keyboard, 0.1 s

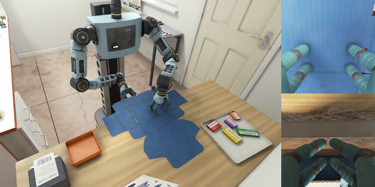R -16 772 794, 51 30 -81, 85 0 53, 4, tips 18 -10 131, 19 10 131, -19 10 131, -19 -10 131. L 153 716 673, 0 100 -1, 85 0 53, 60, tips 19 39 131, 19 -38 131, -19 -37 131, -19 38 131. Base. Camera 1513, 4 66 75, 100 -5 0

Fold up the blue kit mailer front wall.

L> x1 thumb 1 -1 0 index 0 0 1
